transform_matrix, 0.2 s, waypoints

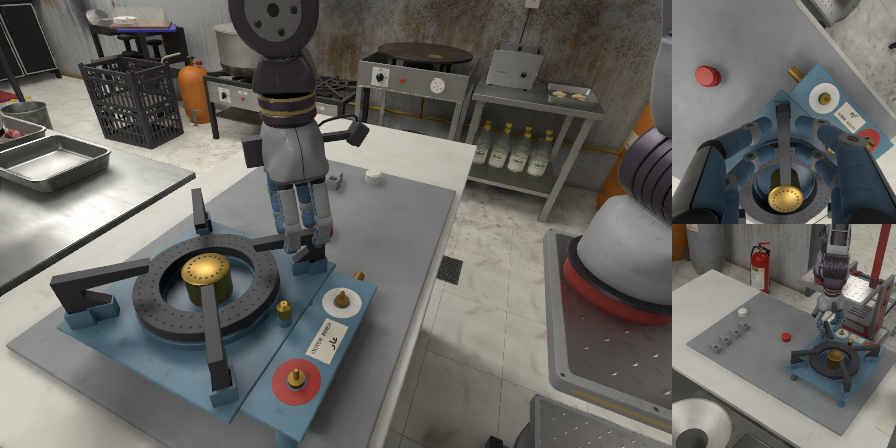R 736 238 133, -7 -1 -100, -70 72 4, 25, tips 18 -21 146, 18 21 146, -18 20 146, -18 -20 146. Base. Camera 553 557 417, 31 -74 -59, -91 -41 4
matrix: -0.714 -0.697 -0.066 0.736 -0.698 0.716 -0.010 0.238 0.055 0.039 -0.998 0.133; gripper: 0.025; thumb: 0.018 -0.021 0.146; index: 0.018 0.021 0.146; middle: -0.018 0.020 0.146; ring: -0.018 -0.020 0.146
base: 0.000 0.000 0.000

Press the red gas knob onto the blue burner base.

matrix: -0.713 -0.699 -0.053 0.744 -0.700 0.714 -0.006 0.200 0.042 0.033 -0.999 0.164; gripper: 0.031; thumb: 0.018 -0.025 0.147; index: 0.018 0.026 0.146; middle: -0.018 0.026 0.147; ring: -0.018 -0.025 0.146
